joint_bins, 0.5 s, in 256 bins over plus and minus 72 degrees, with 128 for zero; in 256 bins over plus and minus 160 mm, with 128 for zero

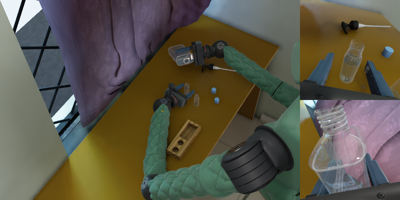R joints 18 16 -14 82 96 -50 42, 869 -110 185, 49 86 -10, 47 -17 87, 49. L joints 30 20 -56 73 -67 34 -87, 775 -93 32, 22 -92 -31, -97 -24 0, 58. Torso joints 880. Base. Camera -254 763 1860, 49 -30 -82, -58 -81 -5

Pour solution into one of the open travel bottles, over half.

128 128 128 128 128 128 128 91 126 138 128 140 127 127 133 134 128 128 128 128
